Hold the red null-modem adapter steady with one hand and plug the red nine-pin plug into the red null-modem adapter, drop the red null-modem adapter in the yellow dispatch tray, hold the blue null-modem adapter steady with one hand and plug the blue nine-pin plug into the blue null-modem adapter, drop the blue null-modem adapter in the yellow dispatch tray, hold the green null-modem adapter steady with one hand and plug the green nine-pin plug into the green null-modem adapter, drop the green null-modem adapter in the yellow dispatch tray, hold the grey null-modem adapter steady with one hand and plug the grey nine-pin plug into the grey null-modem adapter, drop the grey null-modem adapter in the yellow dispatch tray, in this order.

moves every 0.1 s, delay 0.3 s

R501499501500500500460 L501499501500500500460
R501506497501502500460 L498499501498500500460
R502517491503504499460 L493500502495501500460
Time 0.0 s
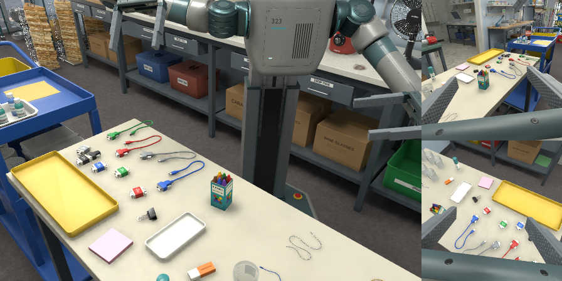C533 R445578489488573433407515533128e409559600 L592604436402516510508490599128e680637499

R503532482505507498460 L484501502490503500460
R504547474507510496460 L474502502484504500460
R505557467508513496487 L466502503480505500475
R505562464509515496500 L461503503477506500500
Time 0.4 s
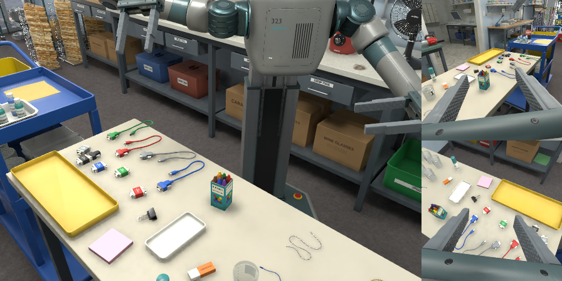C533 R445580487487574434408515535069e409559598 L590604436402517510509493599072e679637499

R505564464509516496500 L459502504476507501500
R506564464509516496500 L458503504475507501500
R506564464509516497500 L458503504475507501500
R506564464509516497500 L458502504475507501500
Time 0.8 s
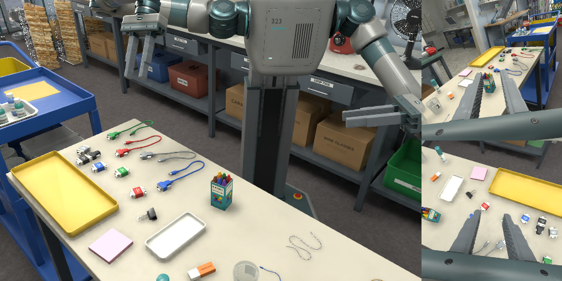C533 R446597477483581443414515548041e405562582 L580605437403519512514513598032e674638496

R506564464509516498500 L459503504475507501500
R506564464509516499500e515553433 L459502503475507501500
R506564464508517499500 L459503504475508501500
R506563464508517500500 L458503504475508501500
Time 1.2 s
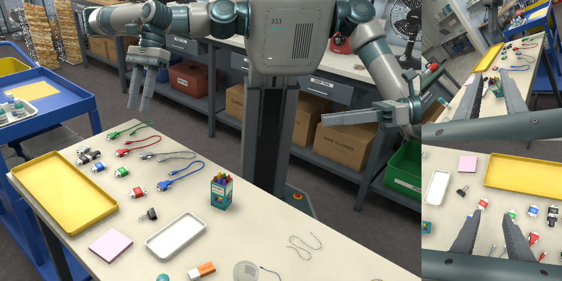C533 R447617466478587455424513563041e404575558 L567607437403521514521538590032e665639492

R506564464508517500500 L458503504475508501500
R506564465508517500500 L458502504475508502500
R505560469507515500500 L458502503475508502500e465497491
R504552476506513501500 L458502504476508502500
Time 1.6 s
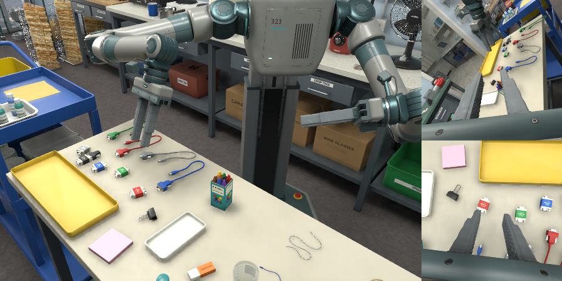C533 R448637454472591468436508577041e409591539 L554608438404524516528560575032e656639489

R503538484504510501500 L458503504476509502500
R502522492 L458503504476509502500
R501509497 L458503504475509502500
L458502504475509502500
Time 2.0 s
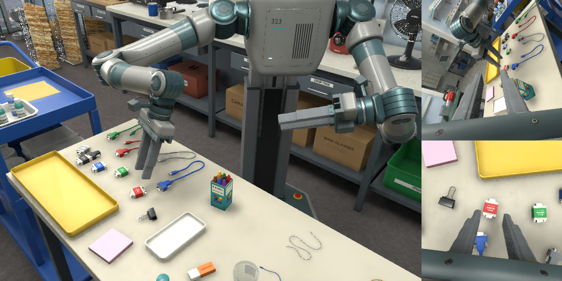C533 R450656445468593480449501586041e417604525 L541609439405527517532578554032e646638486

L459502504475509502500
L459503504476509502500
L459502504476510503500
L458503503476510503500
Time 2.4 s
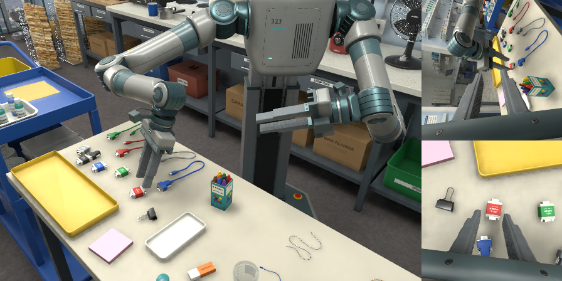C533 R450660443467593483453500588041e420607521 L528610439407530520534589529032e636636483

L461502503478509503500e466489495
L466502504481508502500e470491497
R501498501 L474501503485506502500
L482500503489504501500
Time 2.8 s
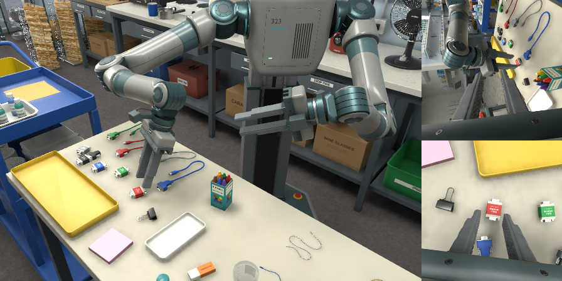C533 R450660443467593483453500588041e420607521 L515611440408532522533594502032e627633481

L489500502493503501500
hold
hold
L500499502499500500500
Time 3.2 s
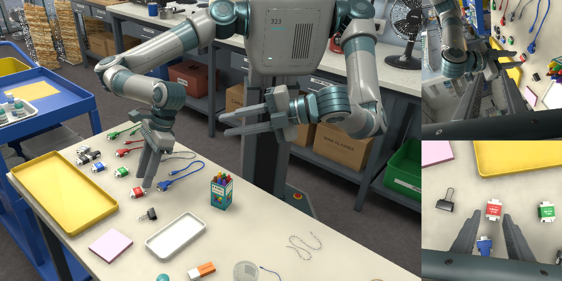C533 R450660443467593483453500588041e420607521 L506612441409534523531594484032e619630480

hold
hold
hold
L501499501
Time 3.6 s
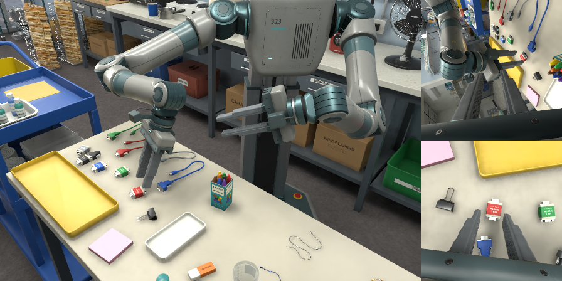C533 R450660443467593483453500588041e420607521 L505612441409534523531593482032e618630480

hold
R502497502 L502498502
hold
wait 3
R496506500
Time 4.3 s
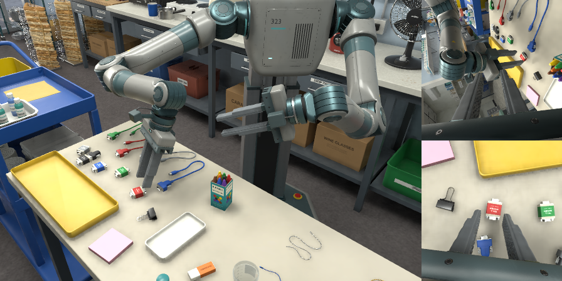C533 R450659443467593482453500588041e420607521 L505612441409534523531593482032e618630480

R492513499
R491518499
R493518500499501500500
R497517500
R499515501
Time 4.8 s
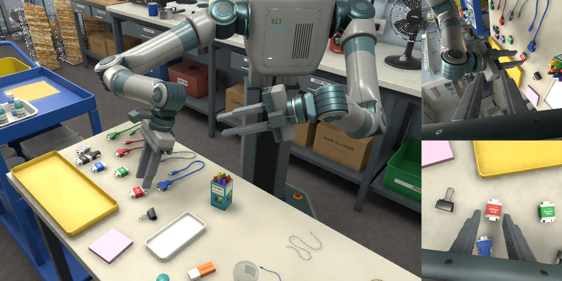C533 R449661443467593483453500588041e420608522 L505612441409534523531593482032e618630480

R501511501
R501506501
hold
hold
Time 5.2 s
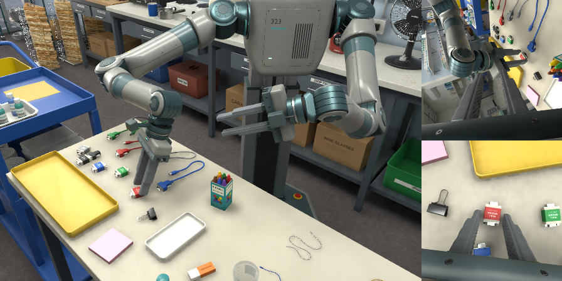C533 R447667443467593482454500589041e420609523 L505612441409534523531593482032e618630480

hold
R501499501500500500460
hold
hold
hold
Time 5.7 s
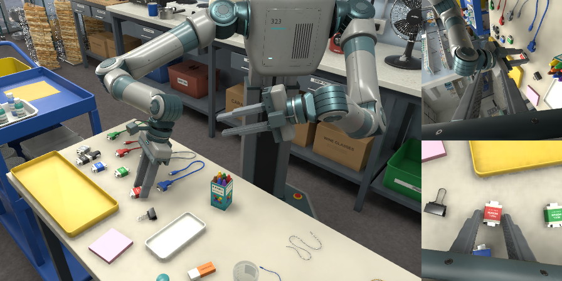C533 R447669443467593482454501589041e420610524 L505612441409534523531593482032e618630480

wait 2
R502486501500496499500 L499500500
R502473500500492498500 L498501500
R503463500500485496500 L498501500500500501500
R504459500501481495500
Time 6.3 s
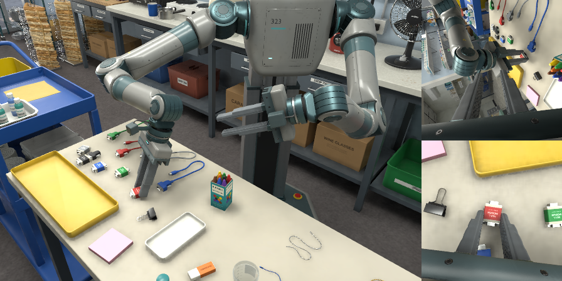C533 R447669443467593482454500589030e420610524 L505612441409534523531593482032e618630480

R505460500500477494500
R507460500500475493500
R510462500499475493500
R514464501498474494500
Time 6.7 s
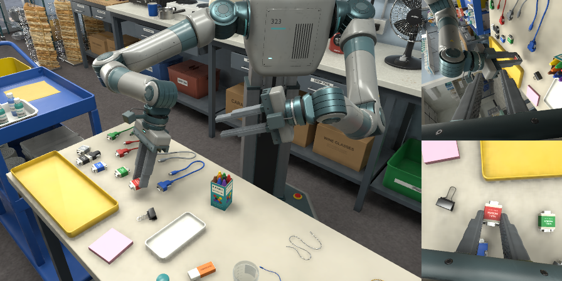C533 R448659442474594478441502581030e417605525 L504613441409534523530594482032e617630480

R519467502497475494500
R523469504496474495500
R526471505496475495500
R529472505495475495500
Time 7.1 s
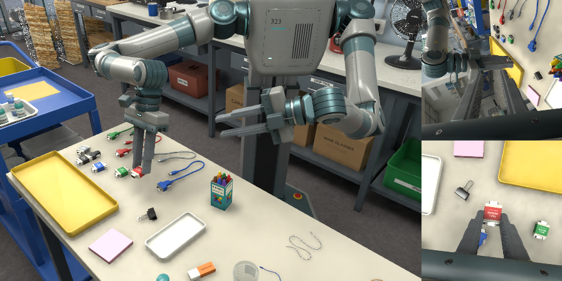C533 R451648442487595472422507562030e414599530 L504613441409534523530594482032e617630480

R532474505494475495500
R534475506493475495500
R536475507493475496500
R537476507492475496500e496490507
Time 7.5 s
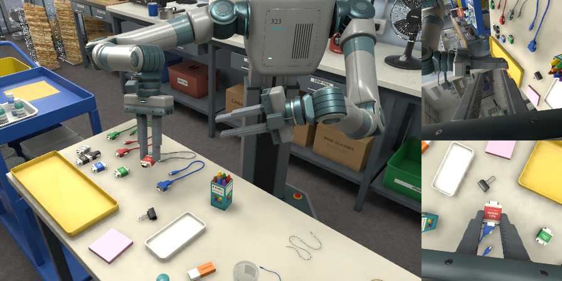C533 R458639443500594466409514539030e411595534 L504613441409534523530594482032e617630480

R538476507491475497500e497491505
R537476507490475497500e498495505 L501499501
R537476507490476497500e498496504
R537476507489476497500e498499505
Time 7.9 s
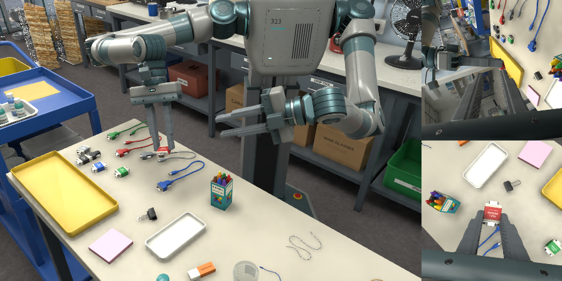C533 R469632445513591461403520513030e410592536 L504613441409534523530594482032e617630480

R536477506489476497500e498498504
R536478505488477498500
R533481502487477498500
R531483500486478498500
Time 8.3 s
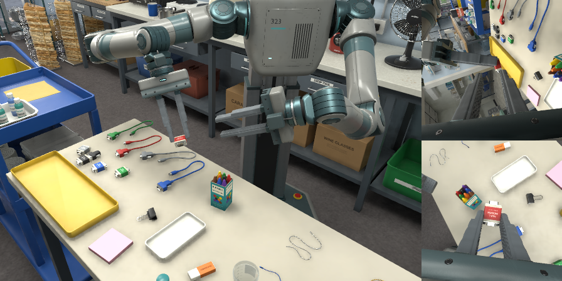C533 R480625446527586456404522485030e409590538 L504613440409534523530594482032e617630480

R526487499487481498500
R520490498489484498500
R513493499
hold
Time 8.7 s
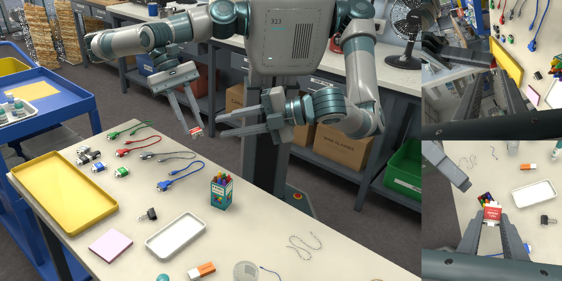C533 R490620447539579453411520460030e409590539 L504613440409534523530594482032e617630480

R504497500498498500500
hold
hold
hold
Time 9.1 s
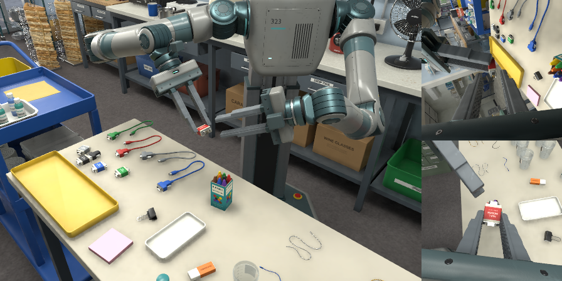C533 R493618446545575452416518449030e409590539 L504613440409534523530594482032e617630480

L492503504501499500500
L483507505502499500500
L477509507
L476509507
L478508506
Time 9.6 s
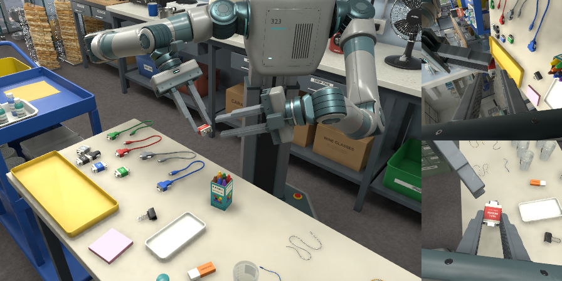C533 R494618446546575452416518448030e409591539 L504613440409534522530594482032e617630480

L480507506
L487505505
hold
hold
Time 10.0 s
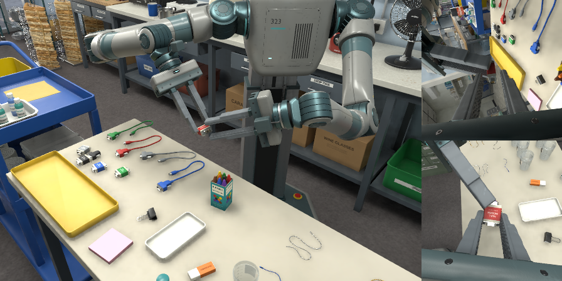C533 R494618446546575452416518448030e409591539 L497616442408533523530594484032e612631482

hold
hold
L501498501500500501468
hold
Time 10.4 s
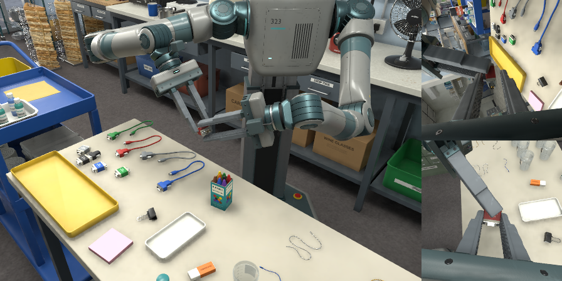C533 R494618446546575452416518448030e409591539 L493618443408533522530594484032e610631482

hold
hold
L501499501500500500500
hold
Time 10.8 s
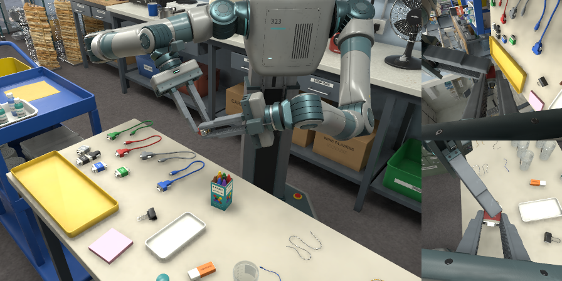C533 R494618446545575452416517448030e409591539 L493617443408533522530594484015e610631482

hold
R501499502500500500515
R501499502500500500511
hold
L501498502
R498501507
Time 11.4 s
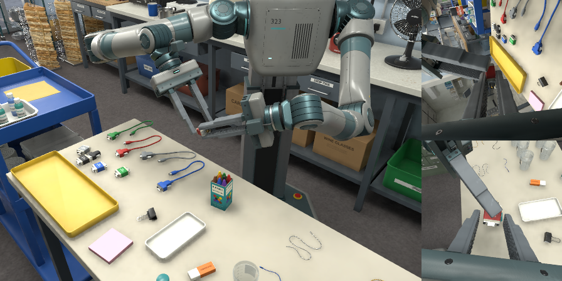C533 R494618446545575452416518448045e409591539 L493618443408533523530594484015e610631482

R491505519
R480510528502503500500
R469514530506508501500
R461516527509514501500
